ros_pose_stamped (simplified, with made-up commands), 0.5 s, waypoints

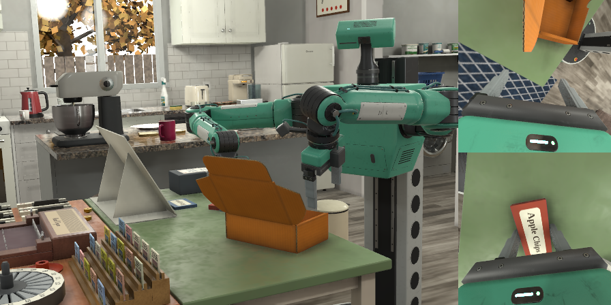R 489 -252 13, 0 0 -100, 96 27 1, 57. L 724 296 176, -29 -19 -94, -95 -8 31, 99. Base. Camera 1753 1032 457, -70 -70 -15, -70 71 -4
right_pose: {position: {x: 0.4892, y: -0.2521, z: 0.0126}, orientation: {x: 0.606, y: 0.796, z: 0.003, w: 0.001}}
right_gripper: {position: 0.0574}
left_pose: {position: {x: 0.7242, y: 0.2964, z: 0.1761}, orientation: {x: 0.732, y: -0.658, z: -0.046, w: 0.170}}
left_gripper: {position: 0.0991}
base: {forward: 0.0000, left: 0.0000, turn_left: 0.000}

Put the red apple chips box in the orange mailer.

right_pose: {position: {x: 0.4896, y: -0.2521, z: 0.0122}, orientation: {x: 0.606, y: 0.795, z: 0.002, w: 0.002}}
right_gripper: {position: 0.0504}
left_pose: {position: {x: 0.7245, y: 0.2967, z: 0.1760}, orientation: {x: 0.732, y: -0.658, z: -0.045, w: 0.169}}
base: {forward: 0.0002, left: 0.0001, turn_left: 0.000}
